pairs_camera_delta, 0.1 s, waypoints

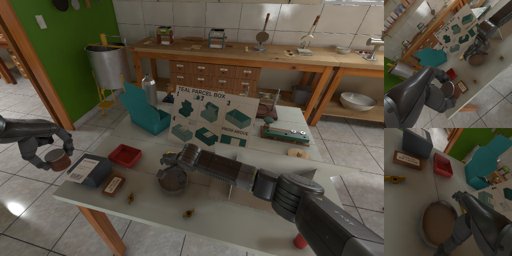R -81 201 749, 0 78 62, -60 -50 62, 96, tips 15 -33 110, 21 126 110, 4 126 112, -13 127 108, -29 120 90. L -342 75 446, 0 79 62, -41 56 -72, 37, tips 15 -21 124, 24 -73 125, 6 -73 125, -10 -43 56, -22 -42 51. Base. Camera 665, 0 -79 -62

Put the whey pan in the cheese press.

R: position x=+1 y=+21 z=+15 thumb thumb_x=+0 thumb_y=+0 thumb_z=+0 index index_x=+0 index_y=+0 index_z=+0 middle middle_x=+0 middle_y=+0 middle_z=+0 ring ring_x=+0 ring_y=+1 ring_z=+0 little little_x=-1 little_y=+2 little_z=-3 | L: position x=+0 y=+0 z=+0 rotation rx=+0.1 ry=+0.0 rz=+0.0 grip=-15 thumb thumb_x=+1 thumb_y=-15 thumb_z=-3 index index_x=-1 index_y=+10 index_z=-2 middle middle_x=+0 middle_y=+7 middle_z=-2 ring ring_x=+0 ring_y=+1 ring_z=+0 little little_x=+1 little_y=+0 little_z=+0 | base forward=+0 left=+0 turn_left=+0.0
